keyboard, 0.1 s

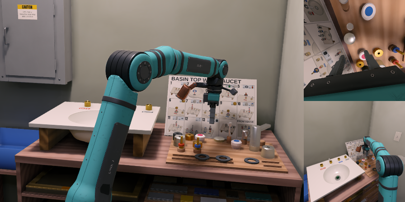R 277 399 1506, -1 100 0, -20 0 -98, 58. Base. Camera 1328, 1 21 98, 100 -3 0

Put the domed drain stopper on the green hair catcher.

> d8 f13 w1 q1
